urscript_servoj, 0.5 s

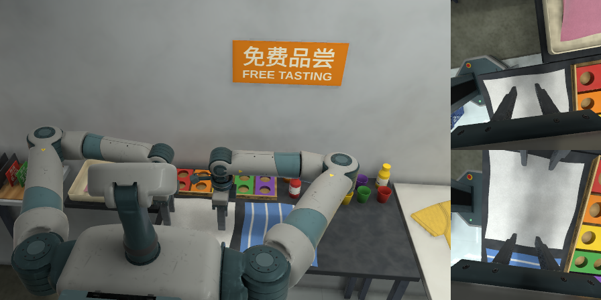R joints 85 34 -90 125 -95 90 3, 475 -113 45, 0 0 -100, 100 -3 0, 50. L joints 92 27 -97 121 88 -84 2, 482 71 45, 0 0 -100, 100 -3 0, 50. Torso joints 620. Base. Camera -409 -211 1076, 77 7 -63, 8 -100 -1
servoj([1.4910, 0.5875, -1.5637, 2.1735, -1.6497, 1.5794, 0.0450]) # right
rq_move(155) # right
servoj([1.5970, 0.4746, -1.6895, 2.1104, 1.5299, -1.4720, 0.0370]) # left
rq_move(156) # left
set_torso([0.620])
set_base([0.000, 0.000, 0.0000])

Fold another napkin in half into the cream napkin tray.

servoj([1.4362, 0.5875, -1.5974, 2.1646, -1.7256, 1.5511, 0.0400]) # right
servoj([1.5444, 0.4700, -1.7249, 2.0983, 1.4611, -1.4416, 0.0370]) # left
set_base([0.000, 0.000, -0.0001])
